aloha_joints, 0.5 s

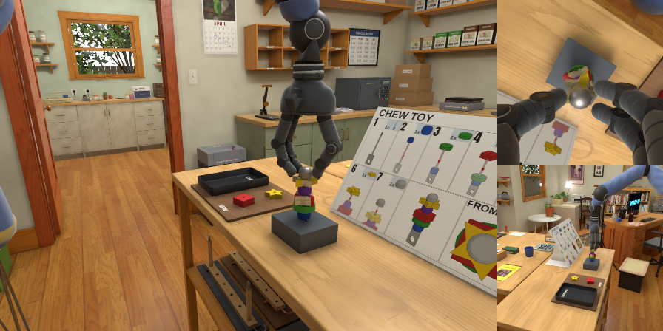R joints -8 125 -2 120 -62 23 40, 547 -595 165, 1 0 -100, 3 100 0, 29, tips 0 -27 177, 15 25 178, -15 25 178. Torso joints 631. Base. Camera -42 -854 354, 79 54 -28, 56 -83 -2
[-0.142, 2.177, -0.038, 2.091, -1.079, 0.405, 0.693, 0.19, 0.000, -0.027, 0.177, 0.015, 0.025, 0.178, -0.015, 0.025, 0.178, 0.631, 0.000, 0.000, 0.000]

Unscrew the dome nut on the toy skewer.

[-0.139, 2.141, -0.004, 2.092, -1.136, 0.393, 1.631, 0.19, 0.000, -0.027, 0.177, 0.015, 0.025, 0.178, -0.015, 0.025, 0.178, 0.630, 0.000, 0.000, 0.000]
